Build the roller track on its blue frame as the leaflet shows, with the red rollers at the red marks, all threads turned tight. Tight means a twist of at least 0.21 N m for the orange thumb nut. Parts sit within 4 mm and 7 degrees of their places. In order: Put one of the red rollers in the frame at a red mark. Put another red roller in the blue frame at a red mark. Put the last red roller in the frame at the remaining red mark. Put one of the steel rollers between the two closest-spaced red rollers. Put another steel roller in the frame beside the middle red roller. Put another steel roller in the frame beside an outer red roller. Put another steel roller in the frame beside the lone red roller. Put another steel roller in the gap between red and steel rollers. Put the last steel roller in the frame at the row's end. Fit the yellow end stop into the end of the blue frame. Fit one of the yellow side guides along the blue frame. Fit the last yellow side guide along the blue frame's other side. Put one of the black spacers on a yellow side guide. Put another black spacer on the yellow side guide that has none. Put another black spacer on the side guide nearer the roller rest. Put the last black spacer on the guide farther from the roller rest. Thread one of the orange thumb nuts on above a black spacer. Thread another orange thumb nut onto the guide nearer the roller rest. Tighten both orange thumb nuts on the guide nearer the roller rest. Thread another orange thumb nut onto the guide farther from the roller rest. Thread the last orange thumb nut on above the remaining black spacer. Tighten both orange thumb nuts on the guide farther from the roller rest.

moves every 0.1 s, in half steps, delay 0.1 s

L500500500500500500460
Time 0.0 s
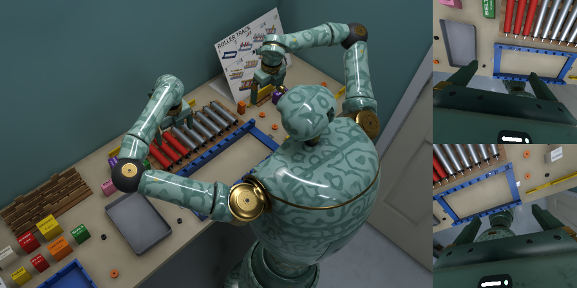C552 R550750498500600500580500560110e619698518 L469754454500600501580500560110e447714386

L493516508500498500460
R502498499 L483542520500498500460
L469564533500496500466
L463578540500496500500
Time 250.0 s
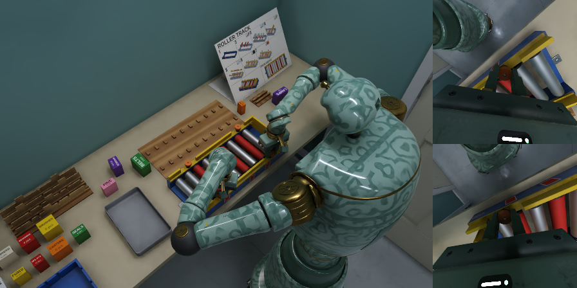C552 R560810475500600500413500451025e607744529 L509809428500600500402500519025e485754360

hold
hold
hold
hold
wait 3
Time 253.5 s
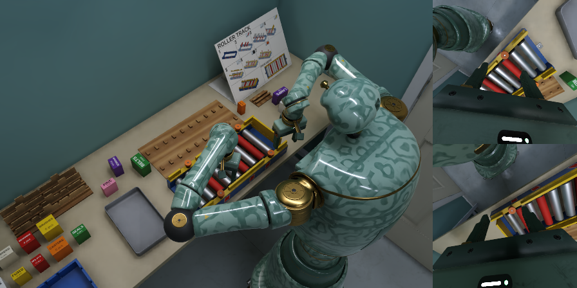C552 R568780466500600500409500458070e605728529 L509779428499600501403499526070e481738363

done
